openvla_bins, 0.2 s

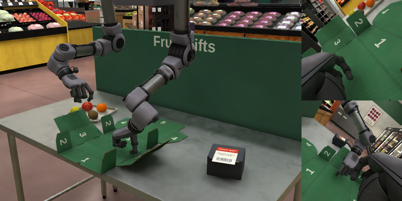R -289 11 1454, 22 97 12, 71 -8 -70, 24, tips 16 20 108, 23 74 110, 5 43 74, -11 40 66, -27 37 60. L -100 205 1355, -3 94 35, 79 24 -56, 27, tips 14 -17 111, 23 -75 109, 5 -44 74, -11 -40 66, -27 -37 60. Base. Camera 1423, -2 -95 -31

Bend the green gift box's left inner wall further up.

136 131 123 129 127 130 66 128 127 128 128 128 128 128 128 128 128 128 128 128 128 128 130 97 115 136 124 139 73 129 127 126 128 128 128 128 128 128 128 128 128 128 128 128 128 128 128
